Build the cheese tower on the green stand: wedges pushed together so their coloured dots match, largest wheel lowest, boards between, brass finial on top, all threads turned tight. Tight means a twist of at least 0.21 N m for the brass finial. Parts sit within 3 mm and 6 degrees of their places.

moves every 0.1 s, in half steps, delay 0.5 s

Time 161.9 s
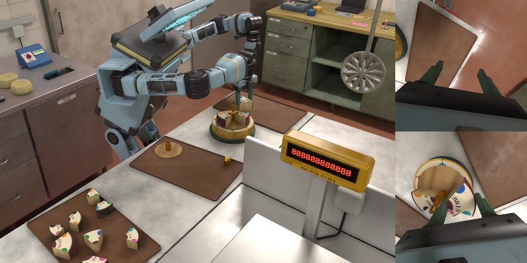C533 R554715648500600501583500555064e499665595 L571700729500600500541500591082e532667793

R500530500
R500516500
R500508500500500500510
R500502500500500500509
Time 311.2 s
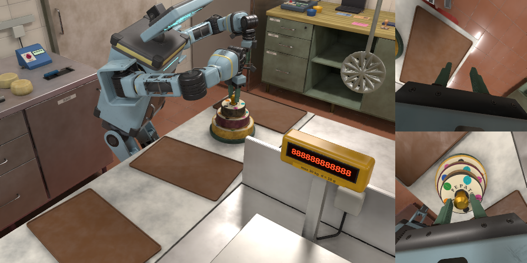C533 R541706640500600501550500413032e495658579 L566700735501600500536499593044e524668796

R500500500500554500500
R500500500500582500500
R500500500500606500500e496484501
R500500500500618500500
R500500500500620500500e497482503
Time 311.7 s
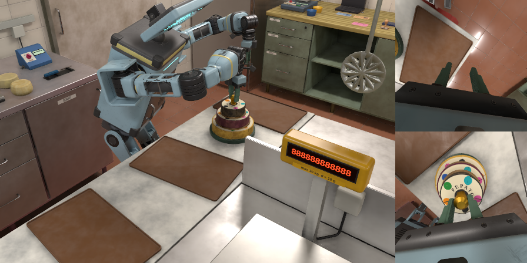C533 R541706640500600501544501410031e495657579 L566700735501600500536499593044e524668796

R500500500500620500500
R500500500500620500500e494480501
R500500500500618500500
R500500500500618500500e495480503
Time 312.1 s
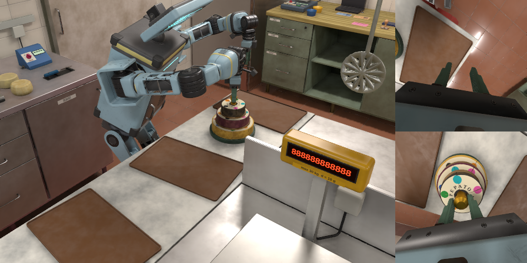C533 R541706640500600500474500404031e495655579 L566699735501600500536499593044e524668796

R500500500500620500500
R500500500500622500500e496474507
R500500500500620500500
R500500500500618500500e494476508
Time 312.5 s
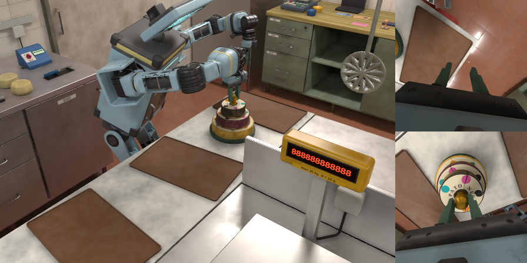C533 R541706640500600500408500460031e494651580 L566699735501600500536499593044e524668796

R500500500500620500500
R500500500500620500500e494476510
R500500500500620500500
R500500500500620500500e490470511
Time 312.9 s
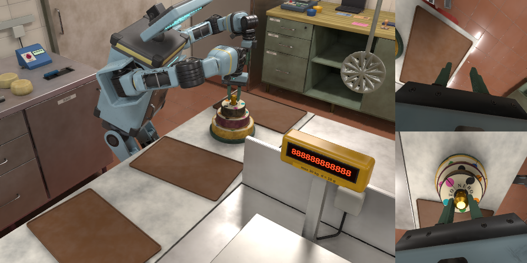C533 R541706640500600500411500546031e493646581 L566700735501600500536499593044e525668796

R500500500500620500500
R500500500500620500500e491470514
R500500500500620500500
R500500500500618500500e491468521
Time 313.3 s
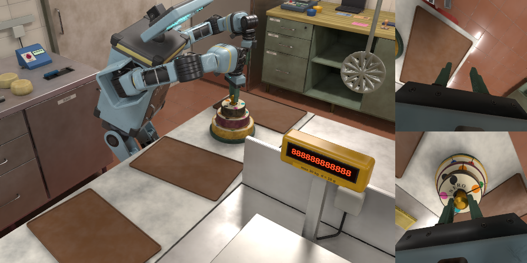C533 R541707640500600500481499598031e491641583 L566699735501600500536499593044e525668796

R500500500500610500500
R500500500500598500500
R500500500500566500500
R500500500500536500510
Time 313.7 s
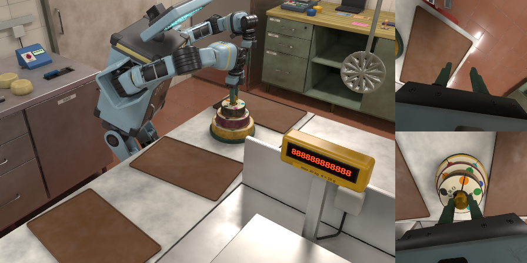C533 R541707640499600501565500576031e490635586 L566699735501600500536499593044e524668796

R500500500500516500500e496488511
hold
hold
R500500500500496500500
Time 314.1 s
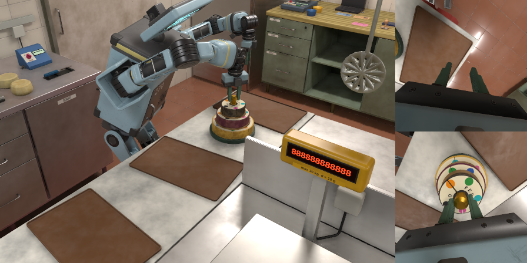C533 R541707641500600501598500518031e488630589 L566700735501600500536499593044e524668796

R500500500500474500500
R500500500500448500500
R500500500500418500500
R500500500500394500500e510528481
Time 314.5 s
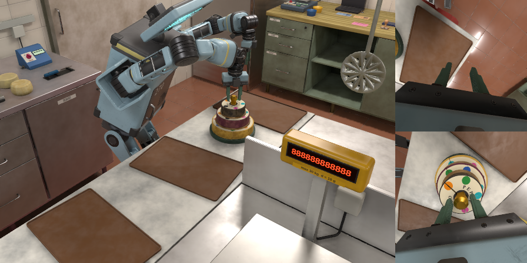C533 R541707641500600501599500511041e487628591 L566700735501600500536499593044e524668796

R500500498500384500500
R500500500500382500500e508528484
R500502500500382500500
R500500500500380500500e507526486
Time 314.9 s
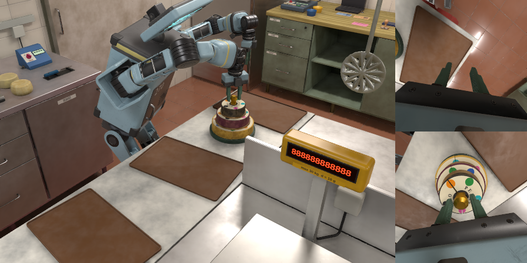C533 R541707641500600501589500546041e489632588 L566699735501600500536499593044e524668796

R500500500500380500500
R500500500500380500500
R500502500500382500500e506524490
R500500500500382500500
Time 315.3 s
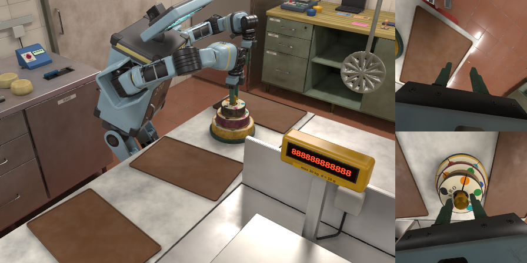C533 R541707640500600501521499598041e491638584 L566700735501600500536499593044e524668796

R498500500498382500500
R500502500500382500500e504522493
R500500500500380500500
R500500500500380500500e503516495
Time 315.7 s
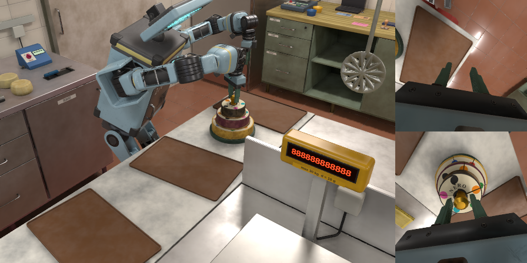C533 R541707640500600501437499577041e492644581 L566700735501600500536499593044e524668796

R500500500500380500500
R500500500500382500500
R500500500500380500500e503516497
R500500500500382500500
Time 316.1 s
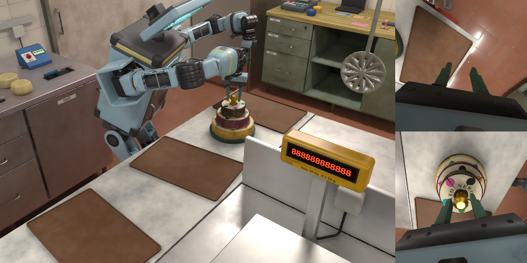C533 R541707640500600500400500500041e493649580 L566700735501600500536499593044e524668796

R500500500500380500500e501514496
R500500500500382500500
R500500500500390500500
R500502500500402500500e501512498
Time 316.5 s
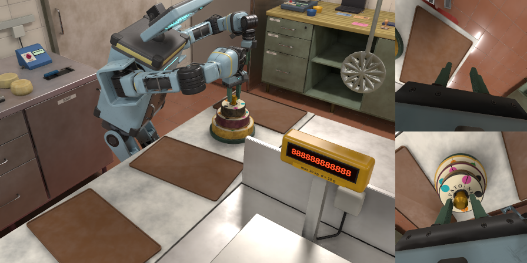C533 R541707640500600500438500422041e494653579 L566700735501600500536499593044e524668796

R502500500500434500500
R500498500500464500480
R500500502500484500500
hold
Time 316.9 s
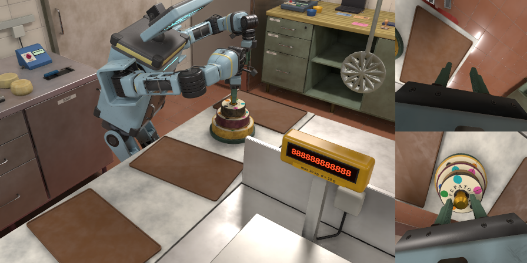C533 R540707640500600500519500402041e495657579 L566699735501600500536499593044e524668796

hold
hold
hold
R500500500500524500500
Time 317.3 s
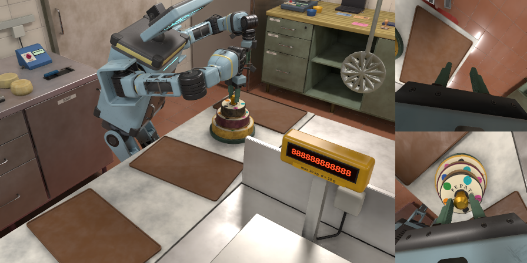C533 R541707640500600500551500414032e495658579 L566700735501600500536499593044e524668796

R500502500500554500500
R500502500500584500500e496486499
R500502500500606500500
R500502500500618500500e496482501
R500502500500620500500
R500502500500620500500e497482503
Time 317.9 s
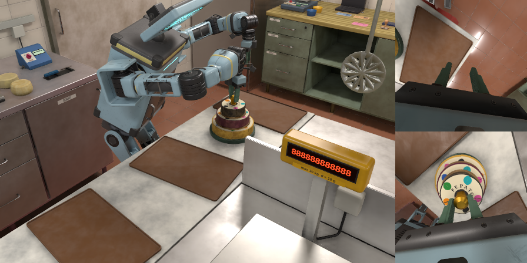C533 R541707640500600500540500408031e495658579 L566700735501600500536499593044e524668796

R500502500500618500500
R500502500500620500500e497484503
R500502500500620500500
R500502500500620500500e495480503
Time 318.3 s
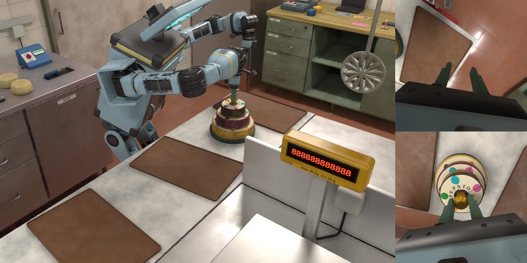C533 R541707640500600500463500407031e495654579 L566700735501600500536499593044e525668796

R500502500500620500500
R500502498500618500500e495476505
R500502498500618500500
R500502498498620500500e494476508
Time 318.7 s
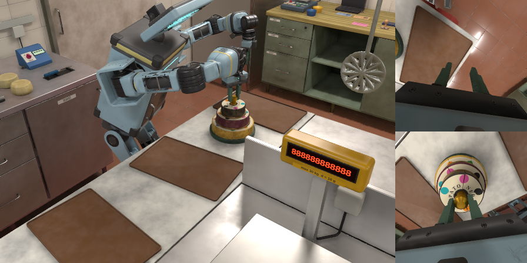C533 R541707640500600501404500471031e494650580 L566700735501600500536499593044e525668796

R500502500498620500500
R500502500500620500500e492472510
R500502500500620500500
R498502500500618500500e491470513
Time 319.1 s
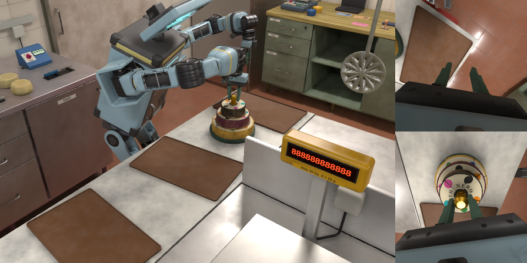C533 R541707640500600501417499556031e493646581 L566700735501600500536499593044e524668796

R498502500500618500500
R498502500500620500500e492470518
R498502500500618500500
R498502500500610500500e493472520
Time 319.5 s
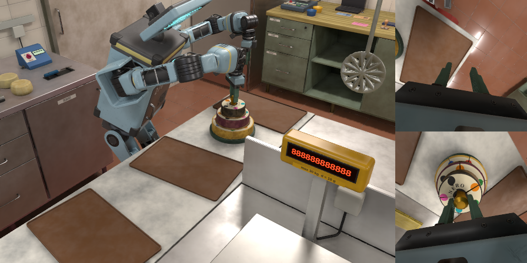C533 R541707640500600501493499600031e491640583 L566700735501600500536499593044e524668796

R498502500500596500500
R500502500500566500500
R500502500500536500510
R500500500500516500500
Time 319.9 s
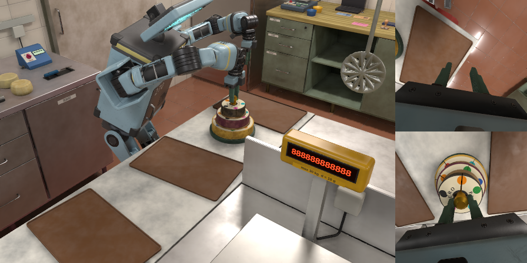C533 R541707640500600501565499576031e490635586 L566700735501600500536499593044e525668796

R500500500
hold
R500500500500494500500
R500500500500474500500e502502500
